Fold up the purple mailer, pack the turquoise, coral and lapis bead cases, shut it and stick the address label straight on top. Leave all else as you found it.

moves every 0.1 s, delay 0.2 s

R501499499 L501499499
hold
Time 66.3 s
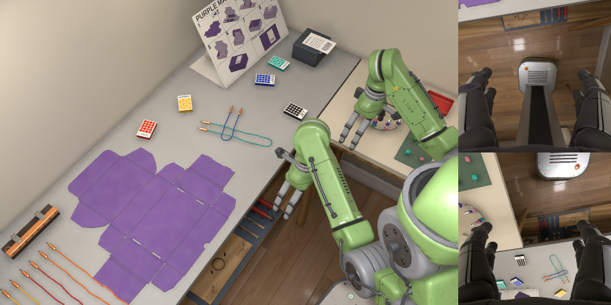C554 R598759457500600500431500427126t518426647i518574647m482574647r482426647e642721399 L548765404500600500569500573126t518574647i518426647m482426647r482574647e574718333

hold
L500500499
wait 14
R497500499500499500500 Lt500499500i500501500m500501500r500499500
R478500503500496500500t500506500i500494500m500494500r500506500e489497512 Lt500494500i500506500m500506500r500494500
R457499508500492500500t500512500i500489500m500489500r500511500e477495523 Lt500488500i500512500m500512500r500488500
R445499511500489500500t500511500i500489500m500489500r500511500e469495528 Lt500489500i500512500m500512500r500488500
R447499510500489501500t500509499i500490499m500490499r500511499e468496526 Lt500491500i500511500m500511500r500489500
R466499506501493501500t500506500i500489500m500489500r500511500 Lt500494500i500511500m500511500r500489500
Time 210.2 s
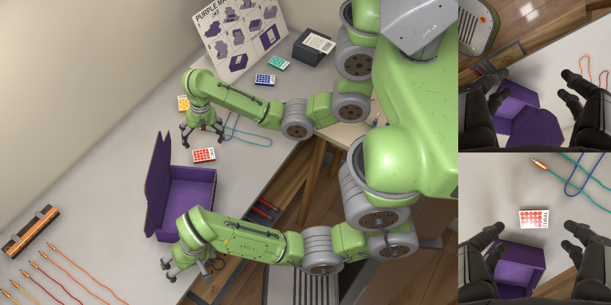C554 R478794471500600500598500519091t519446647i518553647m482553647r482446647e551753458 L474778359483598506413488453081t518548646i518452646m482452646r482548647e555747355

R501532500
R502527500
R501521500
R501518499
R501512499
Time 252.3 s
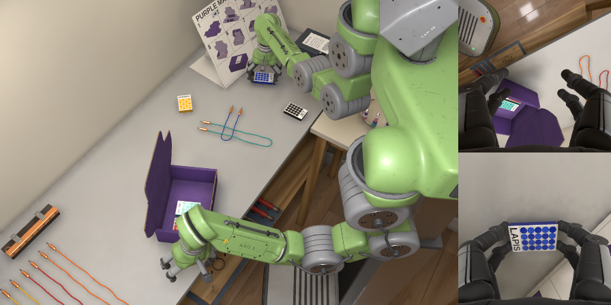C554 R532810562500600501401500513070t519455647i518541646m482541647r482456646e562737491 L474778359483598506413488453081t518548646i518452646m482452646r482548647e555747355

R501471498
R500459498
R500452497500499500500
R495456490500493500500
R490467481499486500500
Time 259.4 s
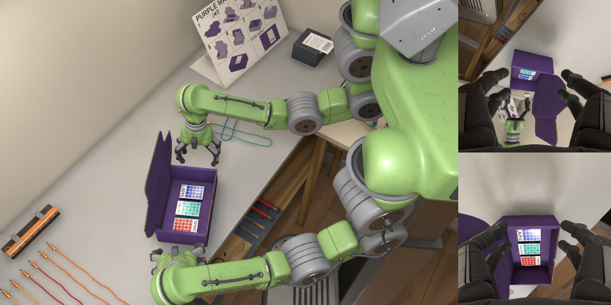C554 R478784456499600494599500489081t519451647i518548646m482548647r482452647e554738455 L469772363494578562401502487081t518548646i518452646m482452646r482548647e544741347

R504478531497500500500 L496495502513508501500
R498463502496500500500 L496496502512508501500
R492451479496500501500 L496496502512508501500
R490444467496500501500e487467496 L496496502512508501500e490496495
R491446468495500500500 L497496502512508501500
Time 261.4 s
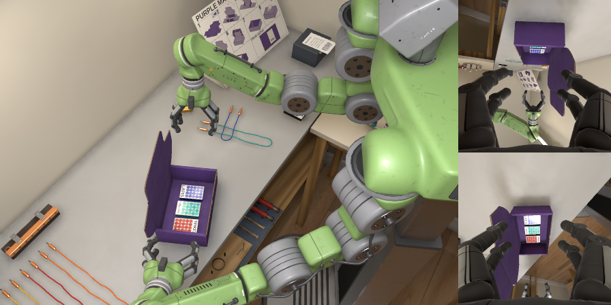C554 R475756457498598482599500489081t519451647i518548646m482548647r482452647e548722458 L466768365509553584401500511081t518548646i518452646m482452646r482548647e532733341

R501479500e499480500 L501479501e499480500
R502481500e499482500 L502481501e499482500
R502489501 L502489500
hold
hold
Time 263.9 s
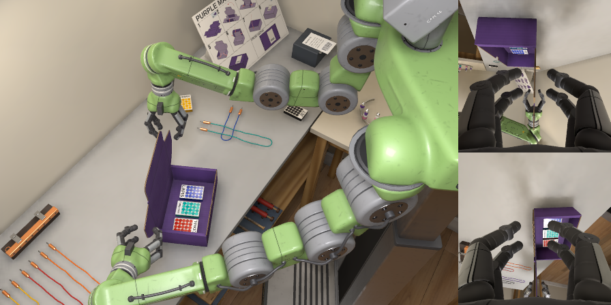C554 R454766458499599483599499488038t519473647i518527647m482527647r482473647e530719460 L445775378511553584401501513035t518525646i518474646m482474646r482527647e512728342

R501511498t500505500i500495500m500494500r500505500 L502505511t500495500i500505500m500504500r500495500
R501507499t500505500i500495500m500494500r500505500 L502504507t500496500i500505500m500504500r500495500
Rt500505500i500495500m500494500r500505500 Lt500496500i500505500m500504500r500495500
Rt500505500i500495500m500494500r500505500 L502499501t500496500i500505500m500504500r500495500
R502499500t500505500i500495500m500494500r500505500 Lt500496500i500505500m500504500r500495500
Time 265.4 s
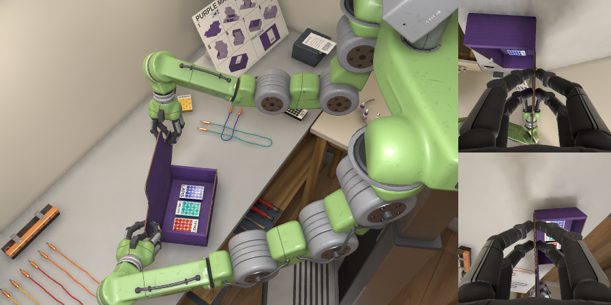C554 R455771457497599483597499477000t519491647i518507647m482508647r482493647e533723459 L446778383502554584400501502000t518508647i518492647m482490647r482507647e520734345

R511499496500526501500t500516492i500484491m500478488r500518490 L516499503500474500500t500488495i500514494m500510495r500485493
R509499495500525501500r500517491 L515500505500474500500t500483492i500520490m500516491r500478489
R508499494500525500500t500514493 L514500506500474501500m500518490
R508499493500526500500r500518491 L513500508501474501500m500518491r500481490
R508500492500526502500 L513500509501474502500i500518491
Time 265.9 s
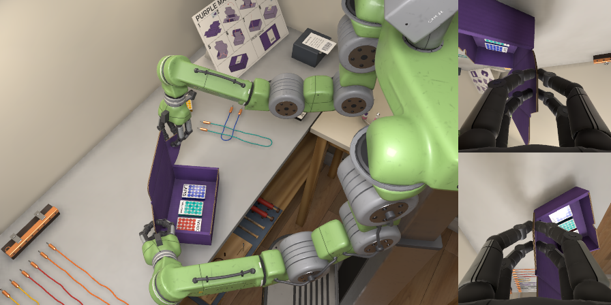C554 R460771455490599487578500437000t519493646i518506646m482507646r482494646e541725457 L453777384465554576409501458000t518508647i518495645m482492646r482505646e550745352

R508500491500525503500 L514501510501474502500
R509500490499525503500 L514502511501474503500
R509500489499525504500 L513503512501474504500
R508501489499525505500 L512504512502474505500
R508502489499524506500m500481490r500520490 L511505511502475506500
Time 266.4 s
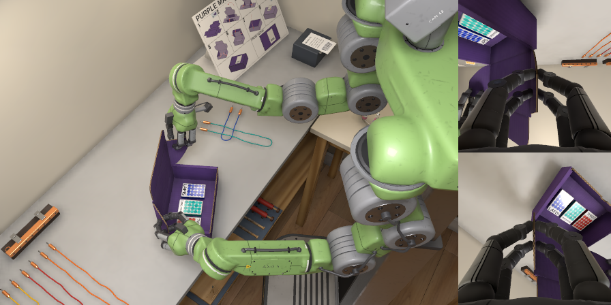C554 R463771452481598494542503409000t519493646i518506646m482506646r482493647e550727454 L458778387433552553438498422000t518508647i518495645m482492646r482505647e577747356

R508503490498521506500 L510505511503478506500
R507503491498517506500 L509506510503482507500
R506503492498515506500 L507506510503485507500
R506503492498514507500 L507506510503486507500
R507504492498514508500 L506507509504486507500
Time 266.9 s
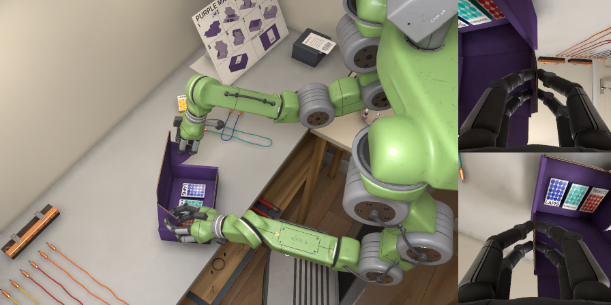C554 R467772448470595501506503400000t519493646i518507646m482506646r482493647e560730452 L462779391413542526470497405000t518508647i518495645m482492646r482506647e589745348

R508505492498514509500 L506508509504485508500
R508506492498514510500 L506508509504485510500
R509507493498510511500 L506508507504489512500
R511509495500504513500e534516505 L506510503503495514500e494506498
R513511496501500515500 L506512500502498515500
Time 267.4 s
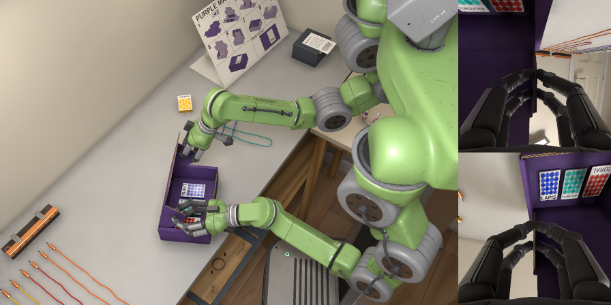C554 R471775445456589507482499402000t519493646i518507646m482506646r482492647e573734453 L466782394404527506494501400000t518508646i518494646m482492646r482506647e585751342

R514512497502499517500 L508514500502500517500
R514513498502499517500 L508515501502501517500
R512513498502499516500 L506514501502501516500
R508509498502499511500 L504510502501501511500
hold
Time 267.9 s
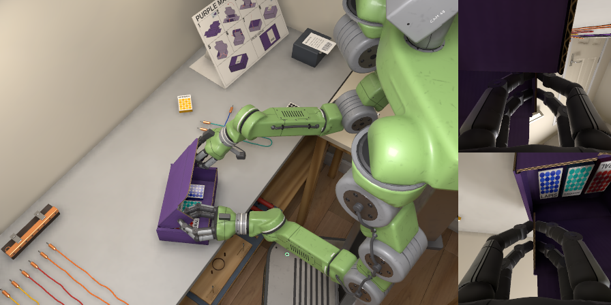C554 R476780444433574509482496402000t519493646i518507646m482506646r482492647e592740457 L469787393400500505495503400000t518508647i518494646m482492646r482506647e582754342

L501502501500500502500
hold
hold
Rt499512494i500485493m500483492r500519491
Rt500506497i500493497m500492496r500509496
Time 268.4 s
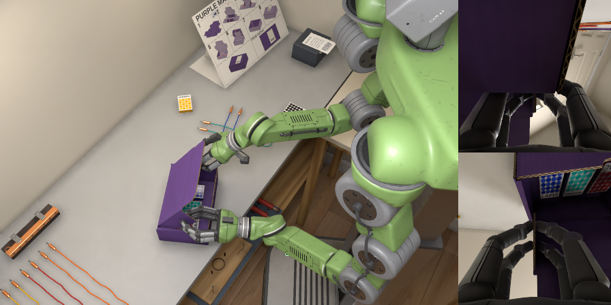C554 R477781444430571510482496402000t519493646i518507646m482506646r482492647e595740458 L470788394400495506494504400000t518507646i518494646m482492646r482506647e581755343

Rt500499500i500501500m500501500r500500501
Rr500499500
Rt500499500i500502500m500502500r500499500
Rt500498500i500502500m500502500r500499499
Rt500497499i500504500m500504500r500497499
Rt500490499i500510500m500510500r500491499
Rt500484499i500515500m500515500r500484498
Rt500478498i500518500m500519500r500482499
Rt499476498i500519501m500520500r500482500
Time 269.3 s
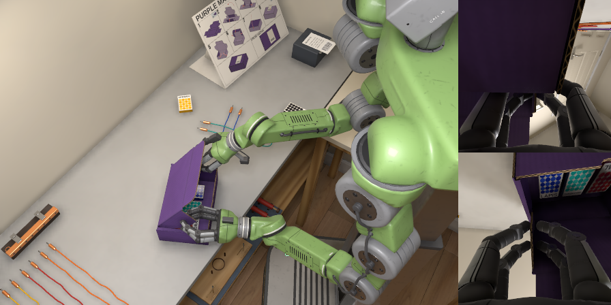C554 R477781444430571510483496402016t519483646i518515646m482513646r482484647e595740458 L470788394400495506494504400000t518507646i518494646m482492646r482506647e581755343

Rt500487500i500515501m500516500r500486501
Rt500497501i500510500r500492501
hold
Rt500502501
R507494500
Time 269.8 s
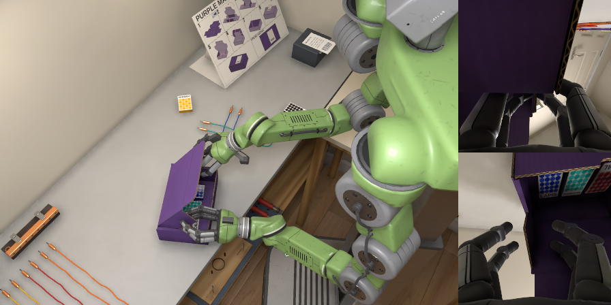C554 R477781444430571510483497402061t519460646i518537647m482537647r482463647e595740458 L470788394400495506494504400000t518507646i518494646m482492646r482506647e581755343

R515486500 Li500520490m500516492
R520481500
R521480502500499500500
R516483513502496497500
R509489527504493494500
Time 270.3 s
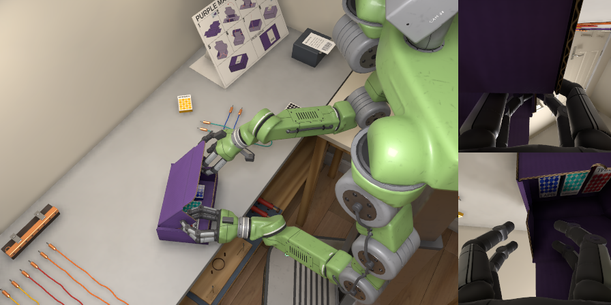C554 R483775444430571510483496402061t519462647i518538646m482537646r482462647e601737461 L470788394400495506494504400000t518507646i518494646m482492646r482506647e581755343

R501493535506490490500e494500480 Le500499500
R496493537508487487500
R487491530510480483500
R478489521511473479500
R472486514512468477500
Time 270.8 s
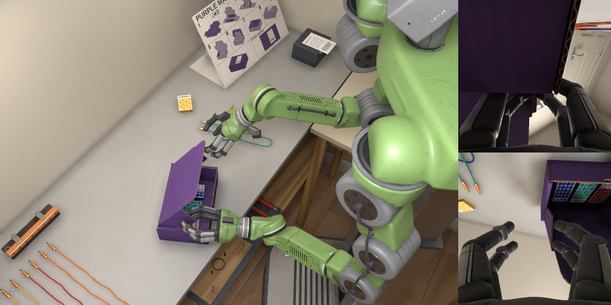C554 R485771458441580505500507400061t519462647i518538646m482537646r482462647e595736453 L470788394400495506494504400000t518507647i518494646m482492646r482506647e581755343

R472485512512467476500
R473485509512466478500
R474485505512465480500
R476485497510463484500
R477485489507462488500
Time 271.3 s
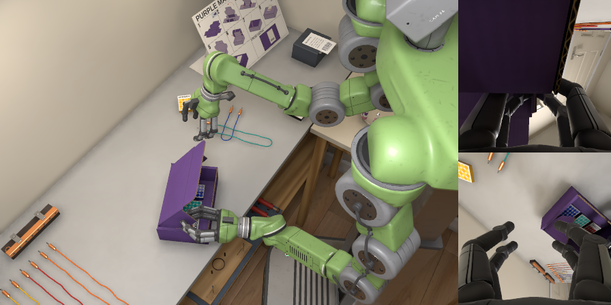C554 R472764464475597499559515421061t519462647i518538646m482537646r482462647e557727456 L470788394400495506494503400000t518507647i518494646m482492646r482506647e581755343

R479486480504463491500 L500500500
R482487472503466493500
R487488458502474495500
R492491443501484496500
R495492433500490497500
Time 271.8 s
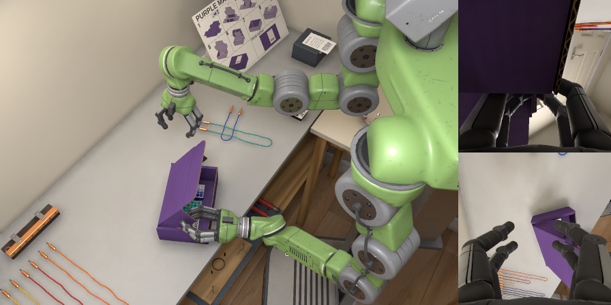C554 R462757455494600500596505473061t519462647i518538646m482537646r482462647e538717453 L470788394400495506494503400000t518507647i518494646m482492646r482506647e581755343

R497492431500492497500
R506492434499494498500
R518492439
R523496458
R519502481
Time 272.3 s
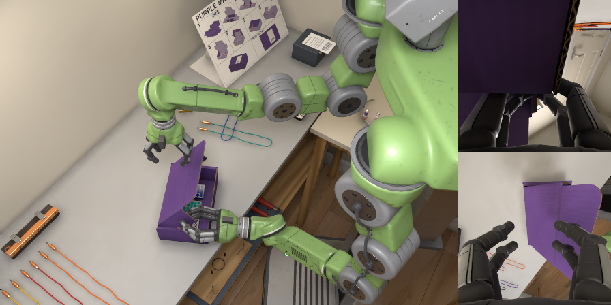C554 R461753422500600501599500490061t519462647i518538646m482537646r482462647e534710440 L469788394400495506494504400000t518507646i518494646m482492646r482505647e581755343

R515508496499501499500
R513512500499501497500
R512515500499500496500
R512518500500500495500
R510520500500500495500m500501500
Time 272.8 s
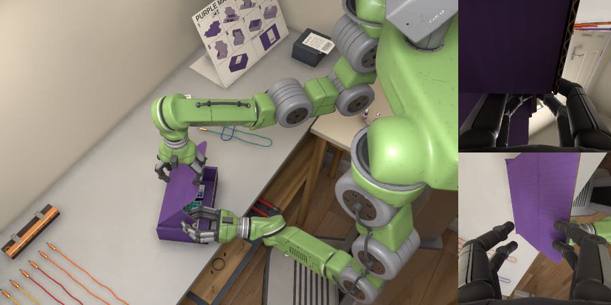C554 R470756413502600500599498489060t519462647i518537646m482537646r482462647e539712439 L470789394400495506494503400000t518507647i518494646m482492646r482505647e581755343

R508522500500500495500e499512501 L500498500500500500500t501484492i500521489r500482491e500499501
R505523501499500496500i500502501m500502501 Le501500500
R502523501499500496500m500502501
R499522501500500496500m500502501 L500497501
R497519501500500497500
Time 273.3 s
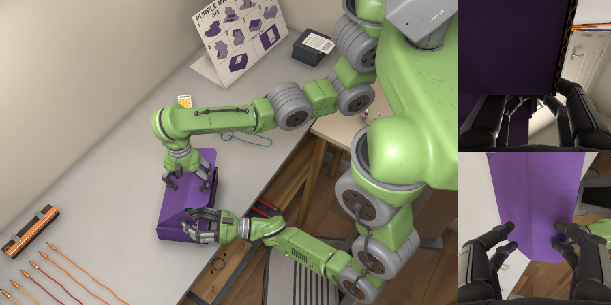C554 R473765413510599499599490489060t519462647i518538646m482537646r482462647e538716439 L470789394400495506494503400000t519507647i518494646m482492646r482505646e581755343

R495517502500500497500i500501501
R494515502499500497500
R493512502500500498500
R493510502500500498500i500499500
R494509502i500498500
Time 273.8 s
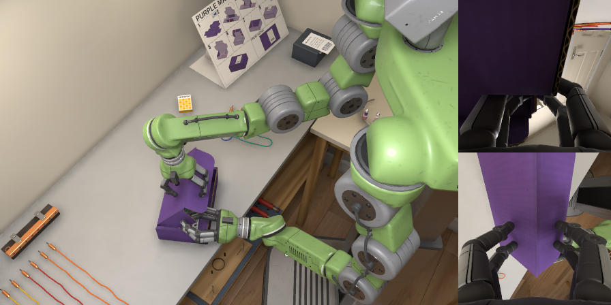C554 R471774413518598498598482490063t519462647i518540647m482540647r482462647e532717439 L469789394400495506494503400000t519507647i518494646m482492646r482505646e581755343

R495507502500500499500i500497500m500498500
R497504502i500496500m500497500
Rm500496500
Ri500494500m500495500
Rm500494500
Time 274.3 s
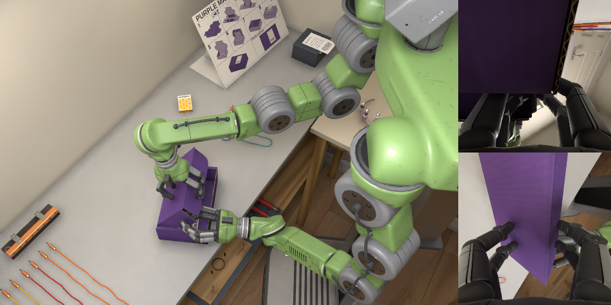C554 R468776414521598498597479490064t519462647i518542647m482542647r482462647e529717438 L469788394400495506494503400000t519507647i518494646m482492646r482505647e581755343

R500502501i500493500 Lt500486493i500520489m500515493r500484492
Ri500492499m500493500 Lt500494497i500509496m500507497r500493497
Lt500501500i500500501m500499500r500501500
Ri500492499m500492500 Li500499500
Lt500501500i500498500m500498500r500501500
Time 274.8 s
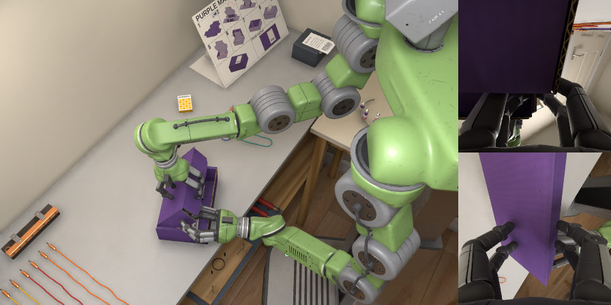C554 R468776414521598498597479490062t519462647i518540646m482540647r482462647e529717438 L469788394400495506494503400000t519508647i518493647m482491646r482506647e581755343

Ri500493500m500493499 Lt500502499i500498499r500501499
Ri500493500 Lt500504499i500497499m500496499r500503499
Lt500509500i500490500m500489500r500511500
Lt500510500i500488500m500484500r500513500
Rm500495500 Lm500484500
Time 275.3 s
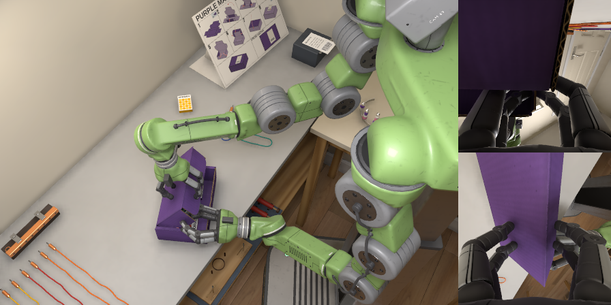C554 R468776414521598498597479490060t519462647i518537646m482537646r482462647e529717438 L469788394400495506494503400009t519514646i518489646m482487646r482511646e581755343

Li500495500m500488500
Ri500496500m500496500
Rr500500499
L508500501m500498500
L519500502m500500501
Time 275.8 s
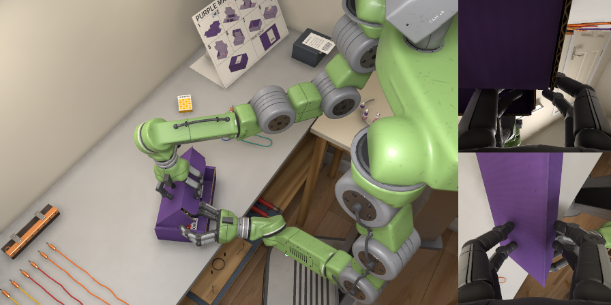C554 R468776414521598498597479490059t519461647i518537646m482537646r482462647e529717438 L470788394400495506494503400026t519521646i518479646m482471646r482521646e581755343

Ri500497500 L528500502m500502501
Rm500497500 L530500502m500503501
Rm500497501r500500501 L527500500500500497500m500504500
Rt500501500 L523500498499500493500m500504500
L515498491497501484500m500504500
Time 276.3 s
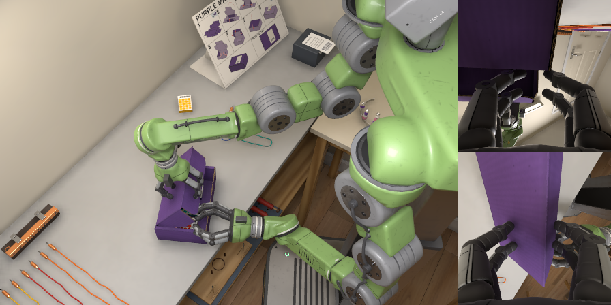C554 R468776414521598498597479490059t519461647i518537646m482537646r482462646e529717438 L481789394400497506494504400026t519521646i518479646m482473647r482521646e582753335

Ri500498500m500498500 L507496484495502473500m500505500
L500493481494504468500
L496491482493505470500
Ri500499501 L493491482492506474500
L489492482491506475500
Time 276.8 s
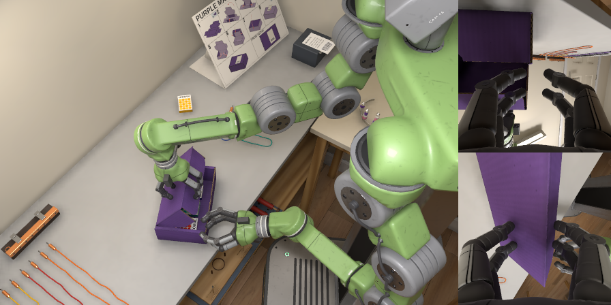C554 R468776414521598498597479490059t519462647i518537646m482537647r482461647e529717438 L485788387408539508490499400026t519521646i518479646m482479647r482521646e594744329

Rm500499500 L485493481489508477500
L482493480487511477500
Ri500499500 L483496485487521480500
Rt499501500 L484498494489533483500
Ri500499499m500498499 L486501501491541487500
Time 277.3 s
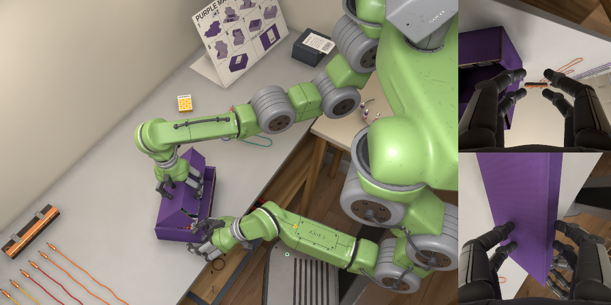C554 R468776414520598498597479490060t519462647i518538647m482538647r482461647e529717438 L477785377433573511469487406026t519521646i518479646m482479647r482521646e593740348

L488500505493543489500
L489501506494543490500
Rm500498500 L489501506494542490500
Ri500498500 L488502506493542490500
Rt501500500r500501499 L488502506493542490500
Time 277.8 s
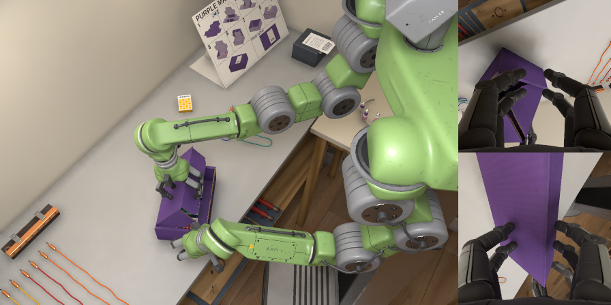C554 R468777414520598498597480490060t518462647i518539646m482538646r482461647e529717438 L471787379468587538412488453026t519521646i518479646m482479647r482521646e568741355

L490503507494537491500
L493505509495530492500
Ri500497500 L498509512496518495500
L501512514498507498500
L503513512
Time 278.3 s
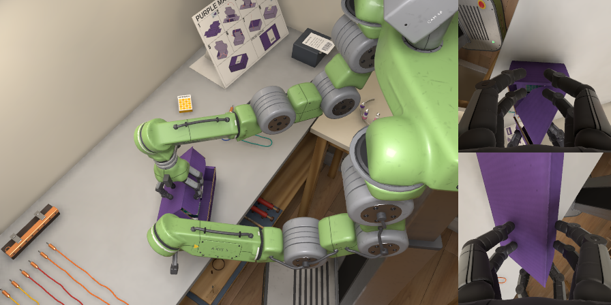C554 R468777414520598498597479490061t519462647i518539646m482539646r482462646e529717438 L467790383504593538400500510026t519521646i518479646m482479647r482521646e542737356

L503513509500500500500
Rr500500501 L502511506
Rm500497501 L501510504
L500507502
Ri500497500
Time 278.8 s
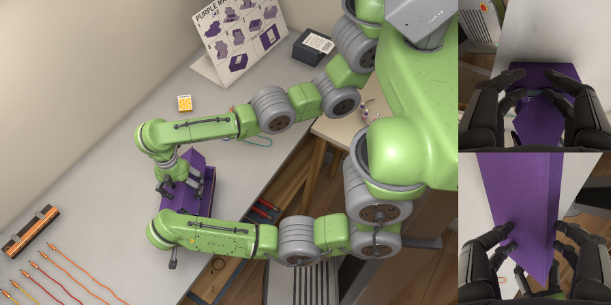C554 R468777414520598498597480490061t519462647i518538647m482538646r482462647e529717438 L468795387505593537401500511026t519521646i518479646m482479647r482520646e542739358

Lr500501501
hold
L502505501
R501503502500500503500t499502500 Lr500502501
R502505504500500507500m500497500r500502500
R506509504501500511500m500497499r500502499
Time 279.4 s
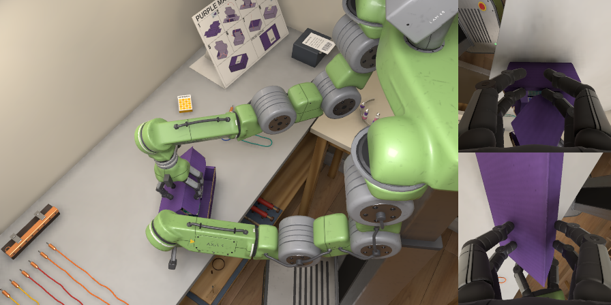C554 R468777414519598498598481490060t519462647i518538647m482538647r482461647e530718438 L468795387504592538401500511026t519521646i518479646m482478646r482520646e541739357

R510512502502500515500 Lm500502501r500503502
R512515501502500517500i500498500m500498499
R512515501502500517500t501500500
R511515501502500516500
R510516501502500515500
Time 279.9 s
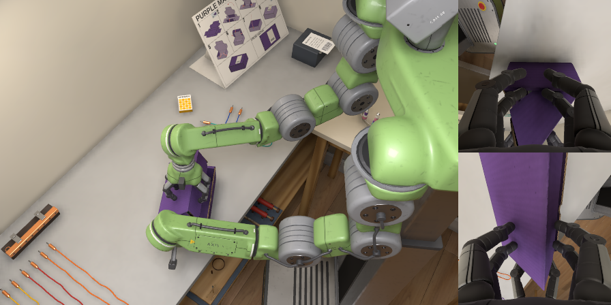C554 R472782414494600500599506490060t518462647i518538647m482538646r482462646e546730441 L468795387504592538401500511026t519521646i518479646m482479647r482520646e541739357

R508515501502500514500r500501500
R506514501501500513500 Lr500503501
R505513501501500513500
R505513501501500512500r500501501
R508511501501500504500 Lm500501500r500504502
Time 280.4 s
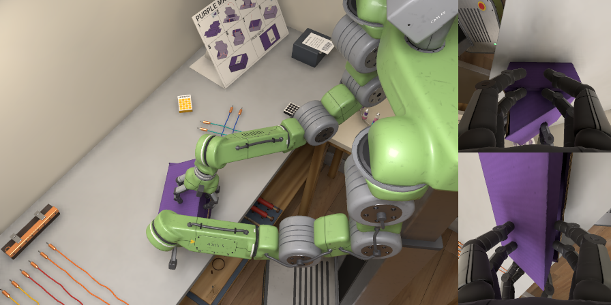C554 R475788414470595503595530490060t519462647i518538647m482538646r482462646e562739446 L468795387504592538401500511026t519521646i518479646m482479647r482520646e541739357

R511508501499500493500t500502500
R510506501499500486500t500501500i500498500r500501500
R507507501498500484500t500505499i500495499m500495500r500507499
R504507500498500484500t500507499i500492499m500492499r500512498
R502507500498500485500t500508499i500491499m500491499r500514498 Lr500505502
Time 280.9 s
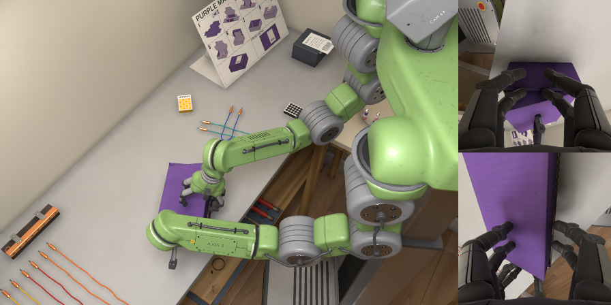C554 R479792413479598502597521490060t519460647i518536646m482536646r482458647e561739445 L468795387504592538401500511026t519521646i518479646m482479647r482520646e542739357

R501506501499500487500t500507499r500513498
R501506501499500490500t500499501i500505501m500505501r500501501 Lm500502500
R501506501500500494500t500494501i500510501m500510501r500494501 Lr500506502
R501506500500500497500t500493501r500492502
R500504500t500493500r500492501
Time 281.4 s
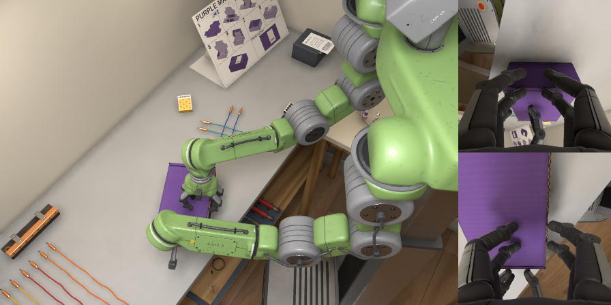C554 R481795413499600500599501490050t519467646i518533647m482533646r482467646e552735443 L468795387504592538401500511026t519521646i518479646m482479647r482520646e542739357

Rt500493501r500491502 Lr500506502
Rr500491502
Rr500490502
R499505501r500490501
R499504501t500498500i500499500m500499500r500495501 Lm500502500r500503501
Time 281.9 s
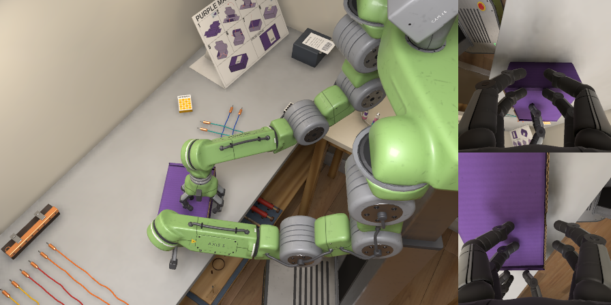C554 R481795413499600500599501489061t519461647i518538647m482538646r482465646e552735443 L468795387504593538401499511026t519521646i518479646m482480647r482521646e542739357

R499496501t500506500i500493500m500493500r500505501 L501499499t500496500i500504500m500505500r500496500
R499485502t500512500i500488500m500488500r500511500 L500491498
R497476508498504499500t500512500i500488500m500488500r500512500 L498483497498499500500t500496500i500504500m500505500r500495500
R496474516496510499500t500511500i500495500m500494500r500506500 L498479495496498500500t500496500i500504500m500505500r500495500
R494477531493518498500t500505500i500495500m500495500r500504500 L496479494493495500500t500496500i500504500r500495500
R489481544491525498500t500503499i500495499r500504499 L492482493489492500500t500496500i500504500r500495500
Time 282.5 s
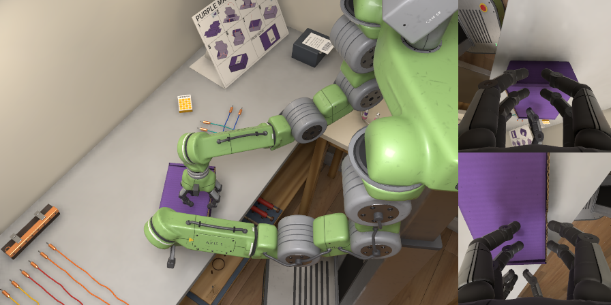C554 R479788416500600497599500483037t519474647i518527647m482526646r482475647e552732444 L467790386504593535400500510017t519516646i518484646m482486647r482517647e541737358

R486485553489530498500t500501500i500499500m500500501r500501500 L487484492485490500500t500498499i500504498m500505498r500495498
R485487556488532497500t500502500i500498500m500499500r500502500 L484486492483489499500t500500501i500500501m500501500r500499500
R488489558487533497500t500505499i500494498m500494498r500506498 L483486491482489499500t500499500i500501500m500502500r500498500
R492491559488533498500t499500500i500499500m500498500r500501500 L484487491483489500500t500496499i500506498m500505498r500494498
R496494559488533499500t500499500r500499500 L489490493487492500500t500499500i500501500m500498500r500501500
